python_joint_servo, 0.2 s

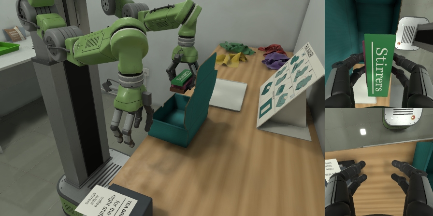R joints 13 -25 80 54 53 -139 -51, 459 -288 942, 0 0 -100, -1 100 0, 60, tips 19 -38 147, 18 38 147, -18 38 147, -18 -38 146. L joints -21 -27 94 37 48 -132 71, 453 57 957, 0 0 -100, -100 -4 0, 52, tips 18 34 146, 18 -34 146, -18 -34 146, -18 34 146. Torso joints 765. Base. Camera 757 -691 1317, -40 76 -51, 88 48 2
right.servo_j([0.234, -0.441, 1.398, 0.937, 0.926, -2.425, -0.882])
right.gripper.move(0.060)
right.move_thumb(0.019, -0.038, 0.147)
right.move_index(0.018, 0.038, 0.147)
right.move_middle(-0.018, 0.038, 0.147)
right.move_ring(-0.018, -0.038, 0.146)
left.servo_j([-0.364, -0.469, 1.641, 0.648, 0.839, -2.301, 1.243])
left.gripper.move(0.052)
left.move_thumb(0.018, 0.034, 0.146)
left.move_index(0.018, -0.034, 0.146)
left.move_middle(-0.018, -0.034, 0.146)
left.move_ring(-0.018, 0.034, 0.146)
torso.move(0.765)
base.move(0.000, 0.000, 0.000)

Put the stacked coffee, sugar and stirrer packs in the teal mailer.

right.gripper.move(0.059)
right.move_middle(-0.018, 0.039, 0.147)
left.servo_j([-0.403, -0.403, 1.603, 0.611, 0.823, -2.272, 1.259])
left.gripper.move(0.037)
left.move_thumb(0.018, 0.025, 0.144)
left.move_index(0.018, -0.020, 0.143)
left.move_middle(-0.018, -0.020, 0.144)
left.move_ring(-0.018, 0.019, 0.144)
